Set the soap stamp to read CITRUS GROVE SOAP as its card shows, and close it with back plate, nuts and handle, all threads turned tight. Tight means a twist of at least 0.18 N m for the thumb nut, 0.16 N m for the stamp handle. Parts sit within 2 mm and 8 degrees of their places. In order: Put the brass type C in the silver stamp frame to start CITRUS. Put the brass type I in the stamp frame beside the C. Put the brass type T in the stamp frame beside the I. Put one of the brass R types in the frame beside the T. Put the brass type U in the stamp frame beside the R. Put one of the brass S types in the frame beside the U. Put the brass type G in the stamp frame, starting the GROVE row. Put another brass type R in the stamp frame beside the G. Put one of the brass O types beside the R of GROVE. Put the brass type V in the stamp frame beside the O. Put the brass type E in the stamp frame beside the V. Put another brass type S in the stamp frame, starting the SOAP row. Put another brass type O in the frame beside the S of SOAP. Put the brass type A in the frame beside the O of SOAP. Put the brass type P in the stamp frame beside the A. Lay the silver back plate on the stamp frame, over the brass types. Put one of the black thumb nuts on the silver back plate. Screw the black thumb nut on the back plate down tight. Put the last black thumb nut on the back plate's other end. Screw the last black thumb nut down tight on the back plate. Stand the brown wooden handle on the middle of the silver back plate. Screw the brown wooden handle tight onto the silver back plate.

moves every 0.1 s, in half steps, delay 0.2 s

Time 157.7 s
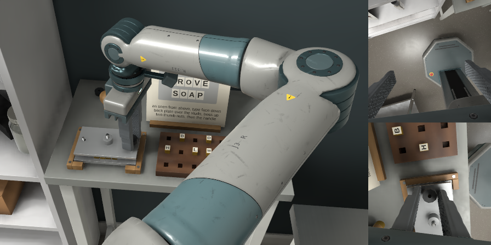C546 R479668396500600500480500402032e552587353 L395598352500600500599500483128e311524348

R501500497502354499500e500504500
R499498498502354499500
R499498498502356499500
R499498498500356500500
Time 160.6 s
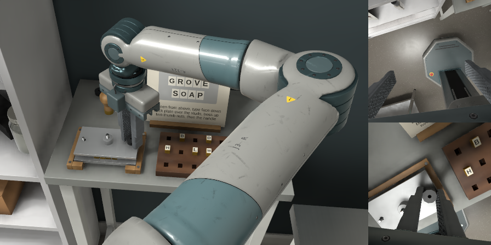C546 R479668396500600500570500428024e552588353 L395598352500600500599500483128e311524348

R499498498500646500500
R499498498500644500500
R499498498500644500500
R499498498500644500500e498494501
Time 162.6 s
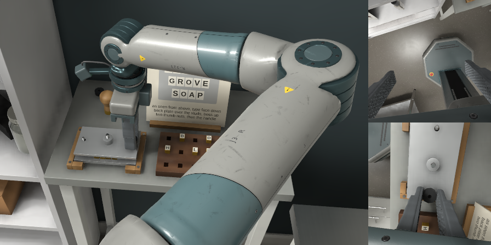C546 R479668396500600500510500599024e551583354 L395598352500600500599500483128e311524348

hold
hold
R499498498500500500510
R499498498500500500508
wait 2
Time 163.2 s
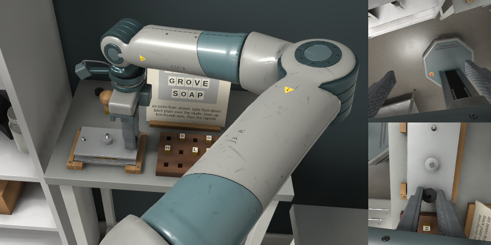C546 R479668396500600500511500599024e551583354 L395598352500600500599500483128e311524348

R501498497500494500500
R501498497500454500500
R501498497500408500500e498500501
R501500497500374500500
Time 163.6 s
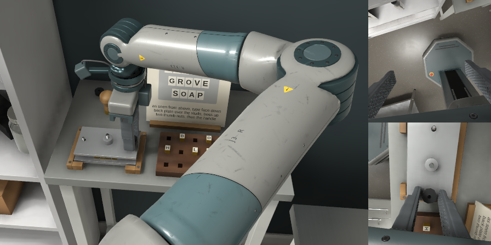C546 R479668396500600500510500599032e551583354 L395598352500600500599500483128e311524348

R501500497500360500500
R499498498500356500500
R501498497500356500500e503506498
R501498497501356502500
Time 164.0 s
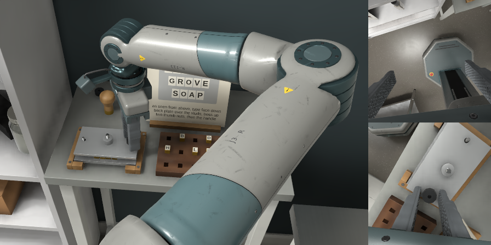C546 R479668396500600500451500587032e551584354 L395598352500600500599500483128e311524348

R501498497501356502500
R499498498500356500500
R499498498502356499500e499506503
R500498500502354499500
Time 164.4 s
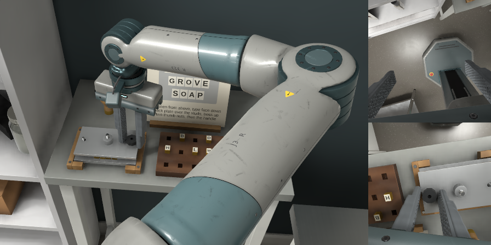C546 R479668396500600500402500522032e551585353 L395598352500600500599500483128e311525348

R499498498500354500500
R501500497500356500500e502504499
R501498497500356500500
R501498497500356500500
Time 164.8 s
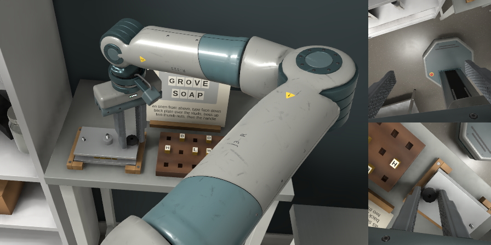C546 R479668396500600500419500441032e551586353 L395598352500600500599500483128e311524348

R499498498500354500500
R499498498500354500500e498508504
R500498500500356500500
R502498499500356500500
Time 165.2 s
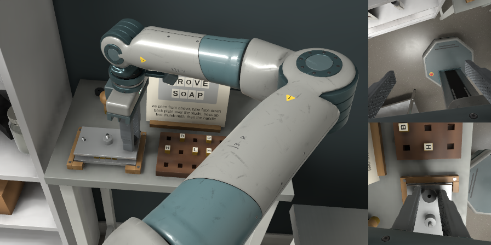C546 R479668396500600500490500400032e552587353 L395598352500600500599500483128e311524348

R501500497500356500500e498502501
R501498497500356500500
R499498498502354499500
R499496498502354499500
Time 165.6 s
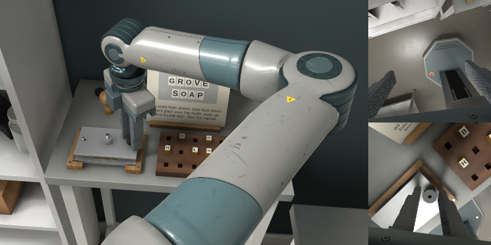C546 R479668396500600500575500434032e552588353 L395598352500600500599500483128e311524348

R499498498500354500500e500502500
R501498497500356500500
R501498497500364500500
R499498498502402499500
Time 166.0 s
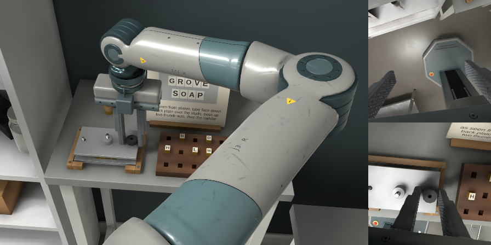C546 R479668396500600500599500513032e552589353 L395598352500600500599500483128e311525348

hold
hold
R501498497500496500500
hold
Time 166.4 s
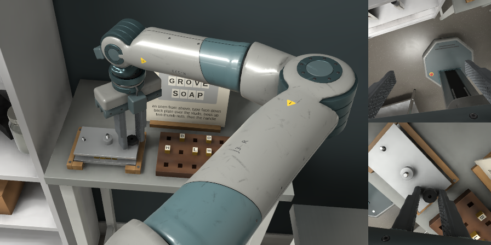C546 R479668396500600500579500561032e552589353 L395598352500600500599500483128e311525348

hold
hold
R499498498500500500468
hold
hold
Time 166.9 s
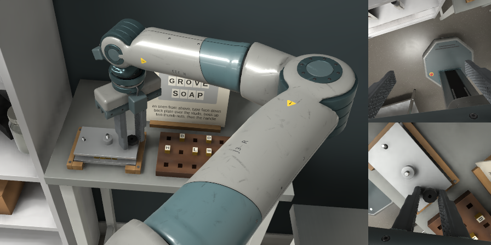C546 R479668396500600500579500562032e552589353 L395598352500600500599500483128e311525348

hold
R499498498500524500500
R500498500500570500500
R500498500500612500500
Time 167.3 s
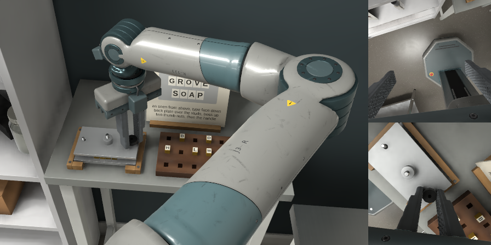C546 R479668396500600500578500562024e552589353 L395598352500600500599500483128e311525348

R500498500500634500500e498494501
R501498497500642500500
R501498497500644500500
R499498498500646500500
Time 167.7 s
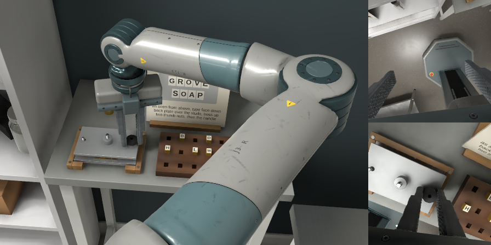C546 R479668396500600500599500515024e552589353 L395598352500600500599500483128e311525348

R499498498500646500500e500494500
R499498498500644500500
R499498498500644500500
R499498498501644502500
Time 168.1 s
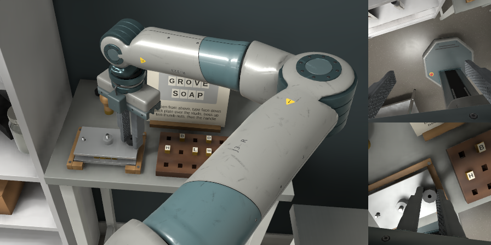C546 R479668396500600500577500436024e552588353 L395598352500600500599500483128e311525348

R499498498501646502500e498494501
R499498498501646502500
R499498498501644502500
R499500498500644500500e498494501
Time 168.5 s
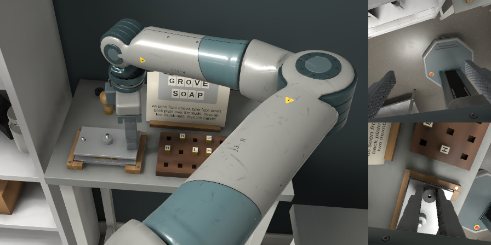C546 R479668396500600500503500400024e552588353 L395598352500600500599500483128e311525348

R499500498500644500500
R499500498500646500500
R499500498500646500500
R499500498500646500500e498492501
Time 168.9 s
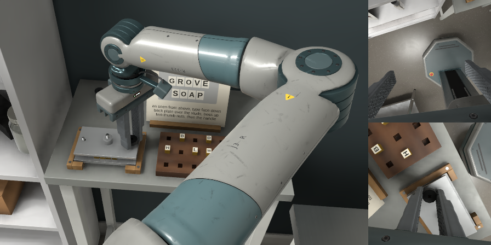C546 R479668396500600500427500431024e551586353 L395598352500600500599500483128e311525348

R499500498500644500500
R499500498500644500500
R499500498500644500500
R499500498501646502500e497490499
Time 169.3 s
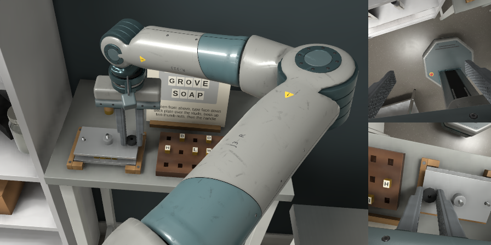C546 R479668396500600500400500509024e551585353 L395598352500600500599500483128e311525348

R499500498501646502500
R499500498500646500500
R499500498500644500500
R499500498500618500500
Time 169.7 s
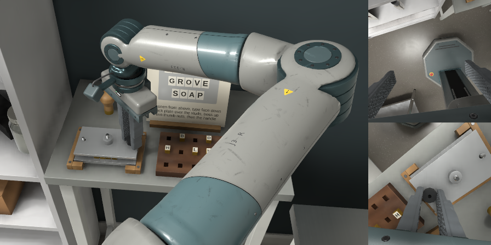C546 R479668396500600500450500586024e551583353 L395598352500600500599500483128e311525348

R499500498500574500500
hold
hold
hold
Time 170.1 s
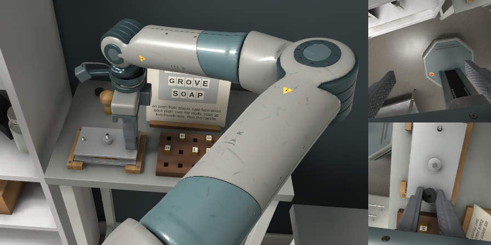C546 R479669396500600500507500600024e550583353 L395598352500600500599500483128e311525348

hold
R499500498500500500510
R499500498500500500508
hold
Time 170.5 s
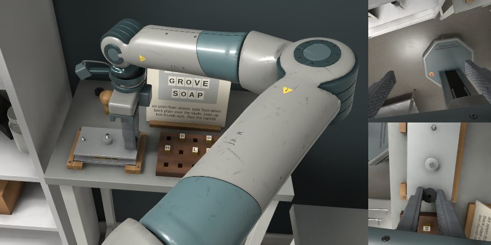C546 R479669396500600500511500599024e550583353 L395598352500600500599500483128e311525348

hold
R501496497500492500500
R501496497500454500500
R501496497500408500500e503504501
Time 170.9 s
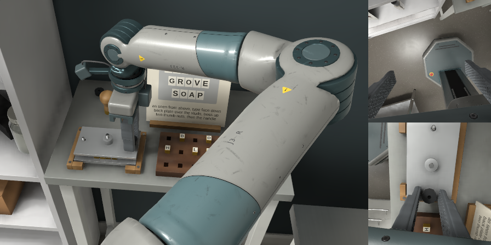C546 R479669396500600500511500599032e550583354 L395598352500600500599500483128e311525348

R501498497500374500500
R502498499503360501500
R500498500503356501500e502506499
R499498498500356500500
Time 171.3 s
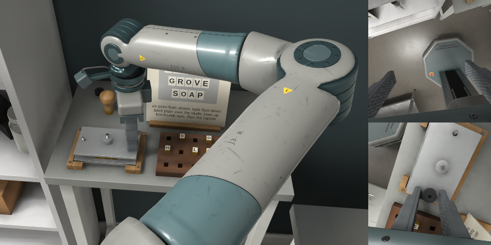C546 R479668396500600499470501595032e551583353 L395598352500600500599500483128e311524348

R499498498500356500500
R499498498500356500500
R501498497502356499500e500506500
R501498497502356499500
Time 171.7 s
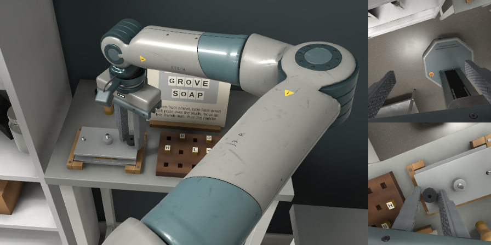C546 R479668396500600500405500532032e551585353 L395598352500600500599500483128e311525348

R501498497500354500500
R499498498500354500500
R499498498500356500500e499508503
R501500497500356500500
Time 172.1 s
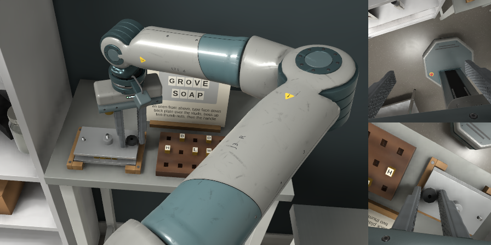C546 R479668396500600500413500450032e551586353 L395598352500600500599500483128e311525348

R501498497500356500500
R501500497500356500500e500504500
R499498498500356500500
R499498498500354500500
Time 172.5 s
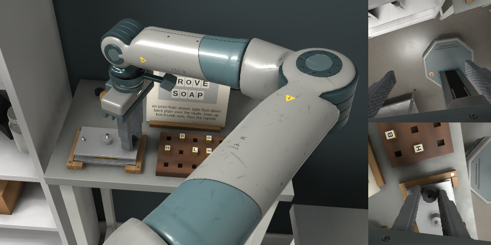C546 R479668396500600500480500402032e552587353 L395598352500600500599500483128e311525348

R499496498500354500500
R501498497502354499500e501506502
R501498497502356499500
R501498497500356500500
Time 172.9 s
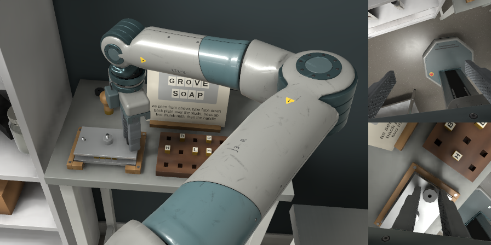C546 R479668396500600500551500414032e552588353 L395598352500600500599500483128e311525348

R500500500500356500500
R500498500500356500500e498506501
R499498498502354499500
R501498497502362499500
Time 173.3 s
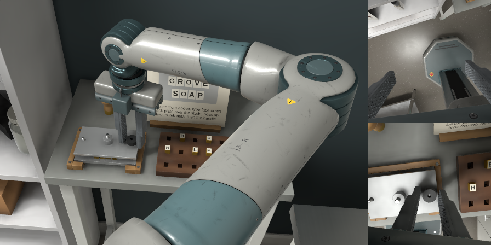C546 R479668396500600500600500492032e552590353 L395598352500600500599500483128e311524348

R501498497502402499500
R501498497500448500500
hold
hold
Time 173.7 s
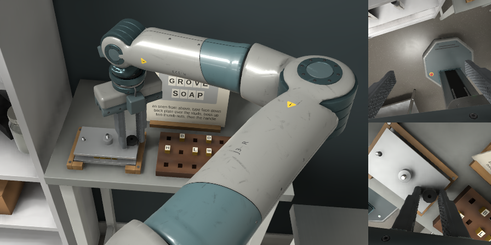C546 R479668396500600500583500555032e552590353 L395598352500600500599500483128e311525348

hold
hold
R501498497500500500468
hold
hold
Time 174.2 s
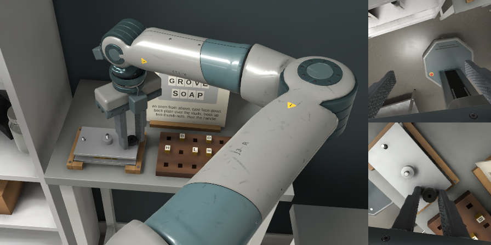C546 R479668396500600500578500562032e552590353 L395598352500600500599500483128e311525348

hold
R499500498500526500500
R499500498500570500500e497492502
R499500498500612500500
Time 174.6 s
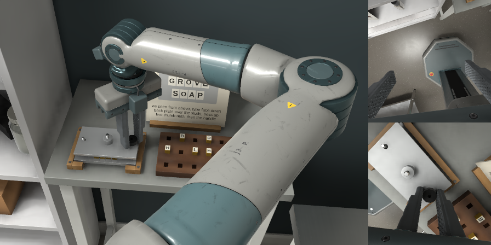C546 R479668396500600500578500562024e552590353 L395598352500600500599500483128e311525348

R499500498500634500500
R499500498500642500500
R499500498500644500500e498494501
R499500498500644500500
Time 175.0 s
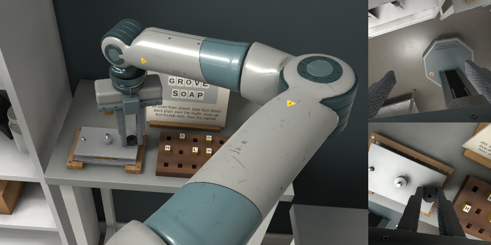C546 R479668396500600500600500504024e552589353 L395598352500600500599500483128e311525348

R499500498500644500500
R499500498500644500500
R499500498498646501500e498494501
R499500498498646501500
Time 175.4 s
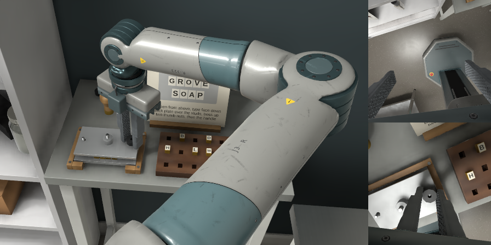C546 R479668396500600500577500436024e552588353 L395598352500600500599500483128e311525348

R499500498500646500500
R499500498500644500500
R499500498500644500500
R499500498501644502500e500494500
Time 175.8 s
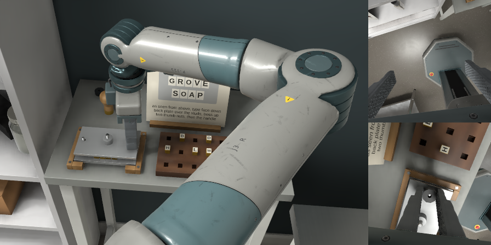C546 R479668396500600500503500400024e551587353 L395598352500600500599500483128e311525348

R499500498501644502500
R499500498501646502500
R499500498500646500500
R499500498500646500500e497494502
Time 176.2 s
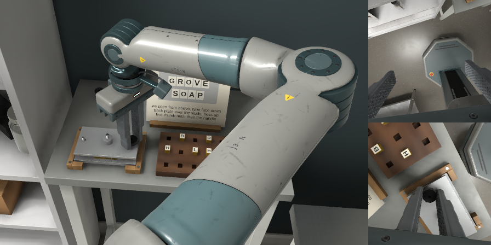C546 R479668396500600500427500431024e551586353 L395598352500600500599500483128e311525348

R499500498500644500500
R499500498501644502500
R499500498501644502500
R499500498501646502500e498496501
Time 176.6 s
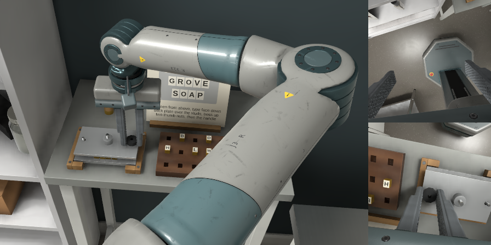C546 R479669396500600500400500509024e551585353 L395598352500600500599500483128e311525348

R499500498501646502500
R499500498501644502500
R499500498501644502500e497494502
R499500498500620500500
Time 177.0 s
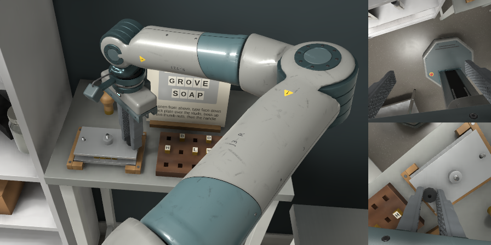C546 R479669396500600500441500581024e551584353 L395598352500600500599500483128e311525348

R499500498500576500500
hold
hold
hold
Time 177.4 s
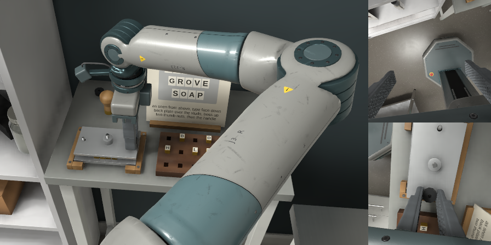C546 R479669396500600500507500600024e551583353 L395598352500600500599500483128e311524348

hold
R499500498500498500510
R499500498500498500508
hold
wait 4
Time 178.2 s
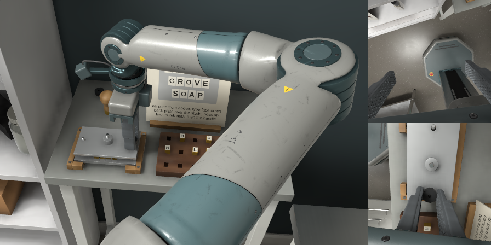C546 R479669396500600500512500599024e551583353 L395598352500600500599500483128e311524348

hold
R501496497500492500500
R501498497500452500500
R502498499500408500500
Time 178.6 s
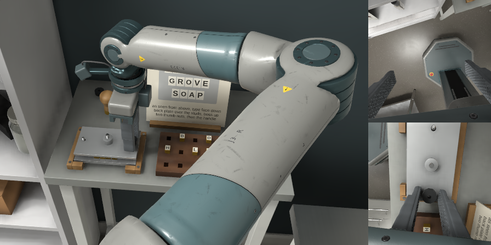C546 R479669396500600500511500599032e551583354 L395598352500600500599500483128e311524348

R500498500500372500500e500504500
R499498498501358502500
R499498498500354500500
R501498497502354499500
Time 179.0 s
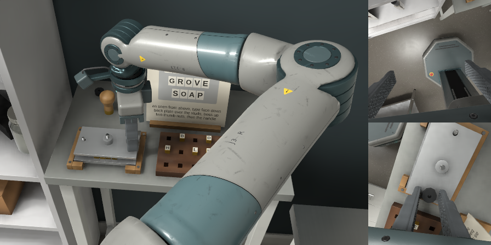C546 R479669396500600500460500592032e551584353 L395598352500600500599500483128e311525348

R501498497502354499500e499510503
R501500497500354500500
R499498498500354500500e502502499
R499500498500354500500
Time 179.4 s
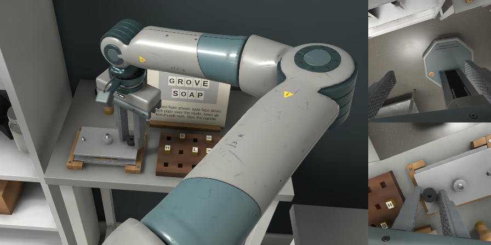C546 R479669396500600500408500540032e551585353 L395598352500600500599500483128e311525348

R499498498500354500500
R501496497500352500500
R501498497500352500500e499510503
R501498497500352500500
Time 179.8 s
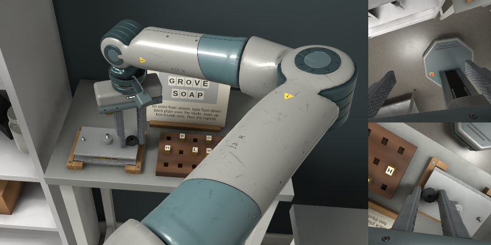C546 R479669396500600500415500448032e551587353 L395598352500600500599500483128e311525348

R499498498500354500500
R499500498500354500500e500504500
R501500497500354500500
R501498497500354500500
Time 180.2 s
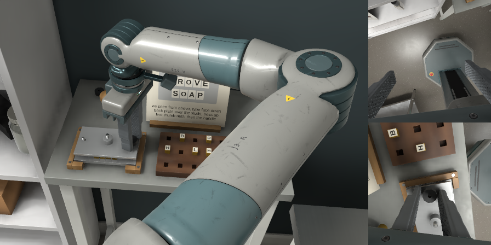C546 R479669396500600500474500404032e552588353 L395598352500600500599500483128e311524348

R501496497500354500500
R499498498500354500500e498506504
R499500498500352500500
R499498498502360499500
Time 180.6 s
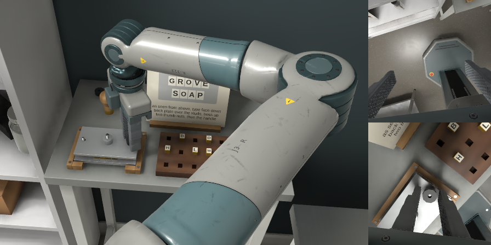C546 R479669396500600500555500417032e552589353 L395598352500600500599500483128e311525348

R501500497502400499500
hold
R501498497500482500500
hold
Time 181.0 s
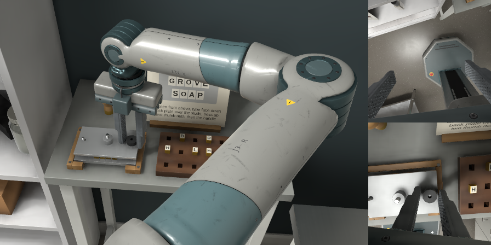C546 R479669396500600500599500484032e552590353 L395598352500600500599500483128e311524348

hold
hold
R499498498500500500468
hold
hold
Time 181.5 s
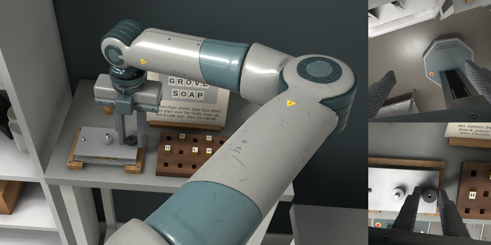C546 R479669396500600500599500488032e552590353 L395598352500600500599500483128e311524348

hold
R499498498500524500500
R499498498500568500500e497494502
R499498498500610500500
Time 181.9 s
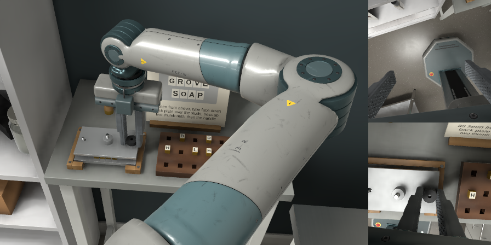C546 R479669396500600500599500488024e552590353 L395598352500600500599500483128e311524348

R499498498500632500500
R499498498500640500500e497494502
R499498498500640500500
R499498498500642500500
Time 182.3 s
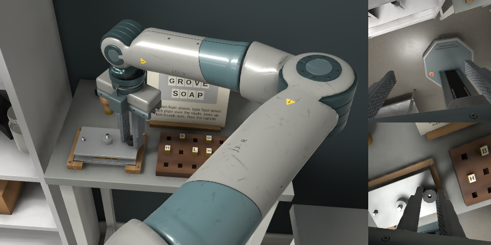C546 R479669396500600500575500433024e552589353 L395598352500600500599500483128e311525348

R499498498500642500500e498494501
R499498498500642500500
R499498498501642502500
R499498498501642502500
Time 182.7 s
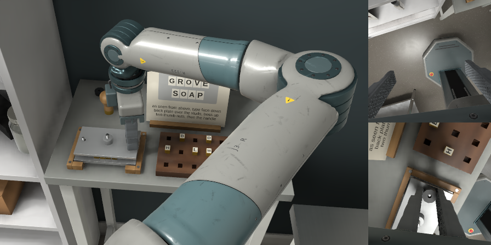C546 R479669396500600500512500401024e552588353 L395598352500600500599500483128e311525348

R499498498501642502500e497496502
R500498500500642500500
R500498500500642500500
R500498500501642502500e495496503
